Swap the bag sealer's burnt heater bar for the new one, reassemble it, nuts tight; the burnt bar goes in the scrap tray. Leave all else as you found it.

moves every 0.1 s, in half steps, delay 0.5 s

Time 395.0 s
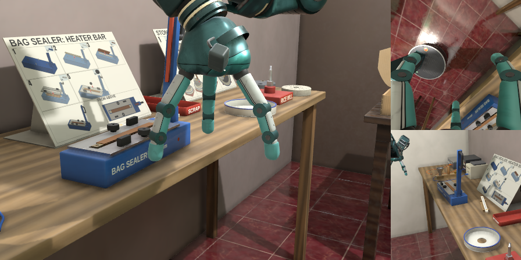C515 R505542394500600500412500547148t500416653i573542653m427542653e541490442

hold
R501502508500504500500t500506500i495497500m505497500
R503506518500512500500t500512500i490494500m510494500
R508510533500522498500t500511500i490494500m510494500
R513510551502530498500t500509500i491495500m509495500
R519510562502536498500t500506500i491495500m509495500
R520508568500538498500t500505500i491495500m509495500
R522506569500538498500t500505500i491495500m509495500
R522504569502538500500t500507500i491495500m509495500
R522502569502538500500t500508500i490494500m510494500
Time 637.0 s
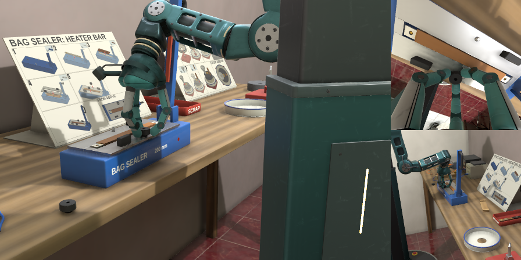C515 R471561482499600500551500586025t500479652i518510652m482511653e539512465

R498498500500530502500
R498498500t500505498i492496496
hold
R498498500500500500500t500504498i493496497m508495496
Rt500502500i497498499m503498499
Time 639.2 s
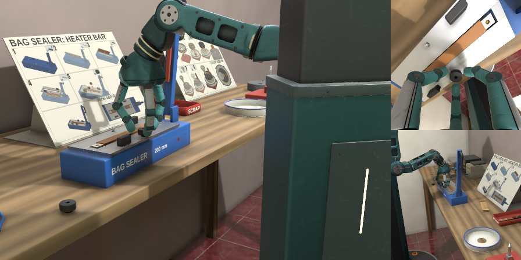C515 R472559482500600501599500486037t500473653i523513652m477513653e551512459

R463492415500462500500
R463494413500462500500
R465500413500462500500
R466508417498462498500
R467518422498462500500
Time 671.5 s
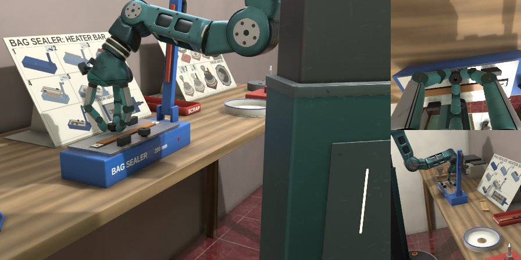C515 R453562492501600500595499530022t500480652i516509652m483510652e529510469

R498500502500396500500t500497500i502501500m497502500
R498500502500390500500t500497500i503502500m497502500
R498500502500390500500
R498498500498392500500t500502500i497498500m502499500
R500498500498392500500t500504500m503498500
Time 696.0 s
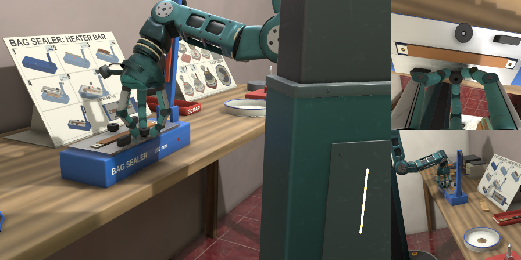C515 R471561482499600500576501565024t500480653i518510653m482511653e543512463

R500498500500536500500t500521488i473484481m529484480
R500498500500556500500t500523486i470483477m531482476
R500498500500566500500t500523486i469482477m532482476
R500498500502568500500m531482477
R500498500502550502500
hold
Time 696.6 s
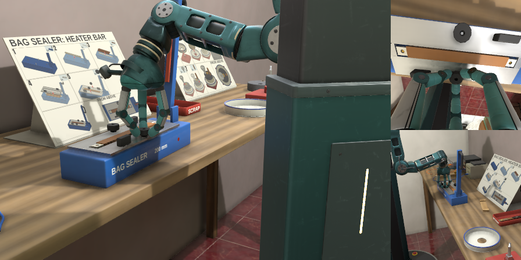C515 R471562482500600500579500561021t500482651i516509652m483510652e544512462

hold
R500498500500532500500
R500498500500556500500
R500498500500542500500
hold
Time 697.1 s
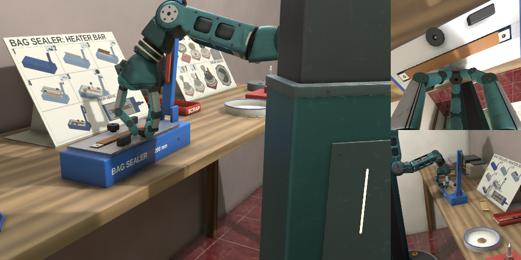C515 R471562482500600501599500514019t500483651i516509651m484509651e549512459

R500498500500504500500
hold
Rt500518490i476487484m524486484
R500498500500500500500t500506497i491495496m509495496
R500498500500496500500t500499500i501500500m499500500
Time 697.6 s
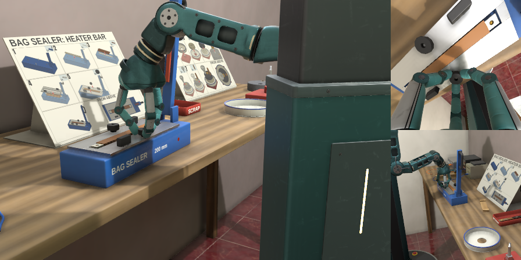C515 R471562482500600500599500487019t500483651i516509651m484509651e551512459

R500498500500494500500t500499500
R500500500500486500500t500499500i501501500m499501500
R500500500500458500500t500498500i501501500m499501500
R502500500500428500500t500497499i502501499m497501499
R500500502500414500500t500497499i502501499
R500500502500412500500t500499500
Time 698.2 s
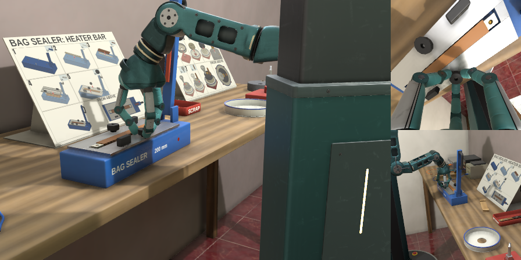C515 R471562482500600500599500488022t500481651i517510652m483510652e551512459

R498500502500412500500t500498501i502501501m498501501
R500500500498416500500t500498501i502501501m498501501
R500500500498446500500t500498501i502501501
Rt500498501
hold
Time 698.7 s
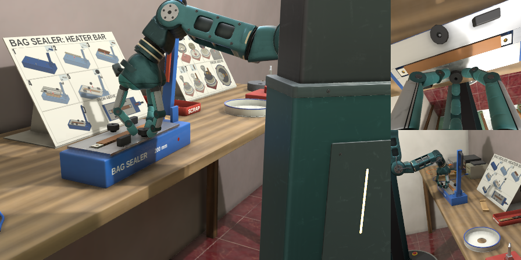C515 R472562482500600501594500533029t500478651i519511651m480511651e548512460

Rt500502500i498499500m502499500
Rt500504500i496498500m504498500
Rt500504500
Rt500504500i496498500m504498500
Rt500504500i496498500m504498500
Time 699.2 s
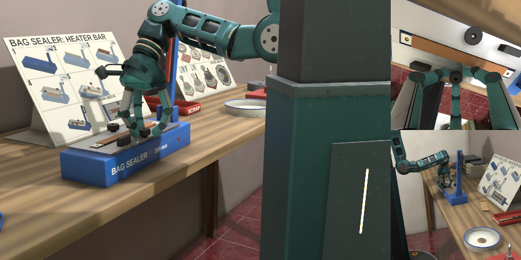C515 R471562482499600500562501579034t500475652i522513652m478513652e540512464

Rt500504500m504498500
Rt500505498i494496497m507496497
Rt500515492i481489488m519489488
Rt500524486i470483478m529483478
Rt500525485i469482476m531482476
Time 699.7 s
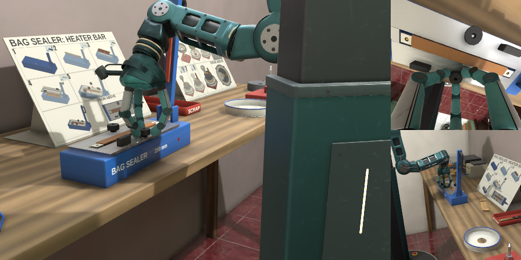C515 R472562482499600500562501578026t500479652i518510652m482511652e540512464

Ri470483477m530483477
R500498500500510500500
R500498500500524500500
R500498500502552500500i470483478
R500498500502580500500
R500498500500594500500
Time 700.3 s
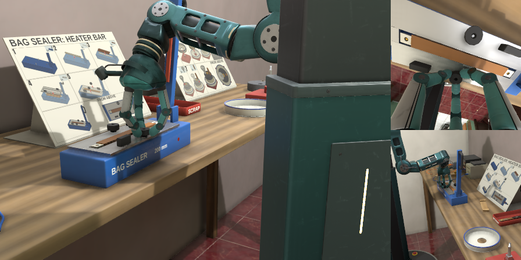C515 R472562482499600500562501578020t500482651i515509651m484509651e540512464

R500498500500590502500
R500498500500560502500
hold
hold
R502498498500502500500t500522487m532482476
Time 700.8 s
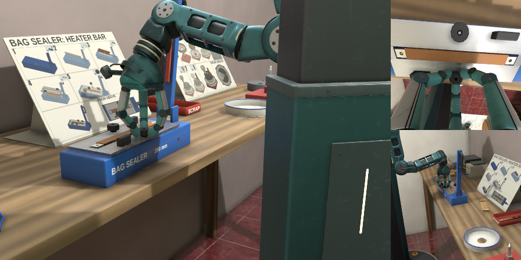C515 R472562482500600501585499552020t500482651i516509651m484509651e545512461

hold
hold
R504498499500530500500
R502498500500554500500
R502498498500544500500
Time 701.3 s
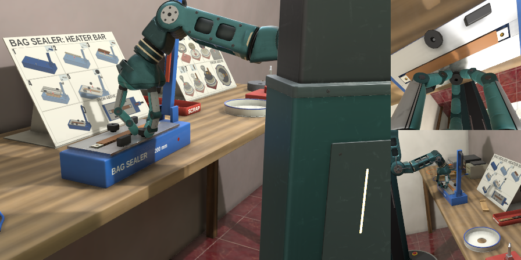C515 R471562482500600500599500512020t500484650i516509651m483510652e550512459

hold
Ri469484477m531483477
Ri469484477m531483477
Ri469484477m531483477
Ri469484477m531483477
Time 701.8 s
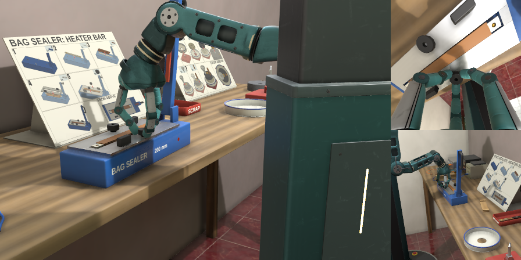C515 R471562482500600500599500489019t500483651i516509651m483510651e551512459

Ri469484477m531483477
R502498500i469484477m531483477
Ri469484477m532483477
Ri469484477m532483477
Ri469484477m532483477
Ri469484477m532483477
Rt500512495i483491491m517491491
Rt500501500i499500500m501500500
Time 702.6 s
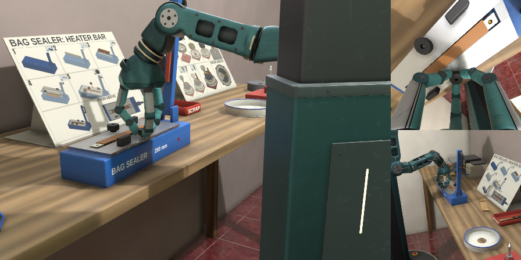C515 R471562482500600500599500486019t500483651i516509651m484509651e551512459

Rt500499500i501500500m499500500
Rt500499499i501501499m499501499
Rt500499499i501501499m499501499
Rt500498500i501501500m498501500
Rt500492500i507504500m494503500
Rt500492501i506504501m494503501
Rm495503501
hold
Ri501501500
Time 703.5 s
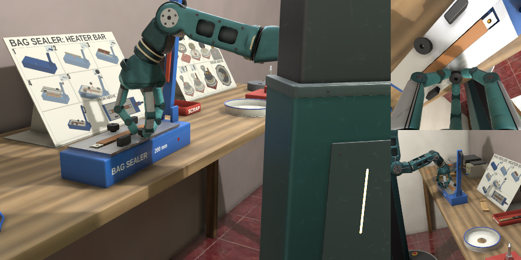C515 R472562482500600500599500486025t500480651i518510651m482511651e551512459

hold
hold
Rt500499500
Rt500499500
R498500500t500498501
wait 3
R498482500t500493501i504502500m496502500
R500460500500498500500t500492501
R506434501500490500500t500496500
R514414502500480500500t500500499
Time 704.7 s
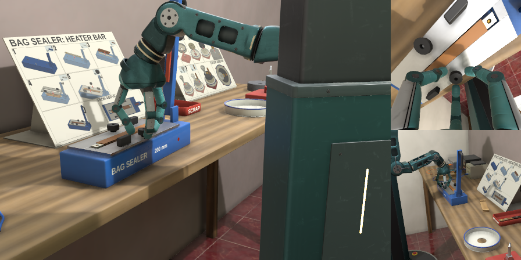C515 R472561482500600500599500485040t500472652i525514652m475514652e551512459

R518402499500474498500
R519402493500472498500t500501500
R515414491500476498500
R511434494500482498500
R506462497500490498500
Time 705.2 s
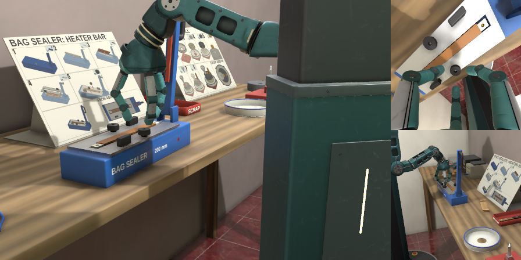C515 R472551482499600501600501490050t500465653i528516652m472516652e550512459

hold
hold
hold
hold
hold
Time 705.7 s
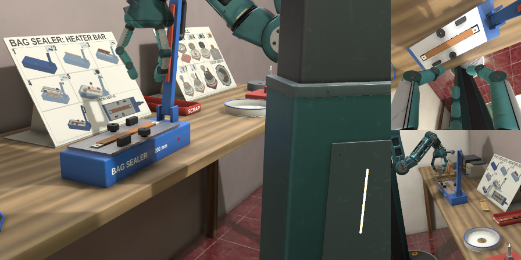C515 R476530480499600501599501510050t500466653i529517652m471517652e543512462

hold
hold
hold
hold
hold
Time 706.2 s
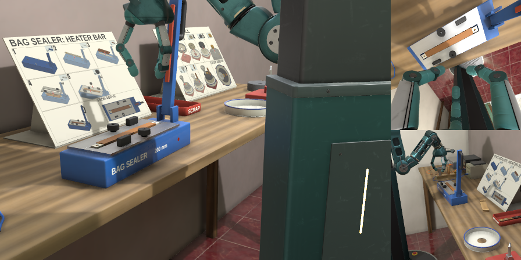C515 R476529480500600501599500511050t500466653i529517652m471517652e542512462

hold
hold
hold
hold
hold
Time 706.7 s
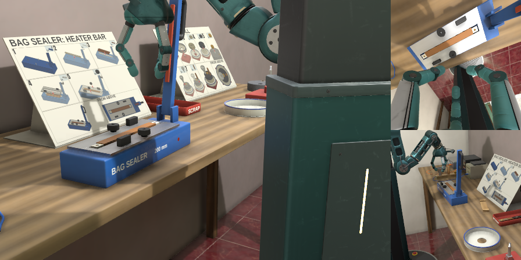C515 R476529480500600501599500511050t500466653i529517652m471517652e542512462

done
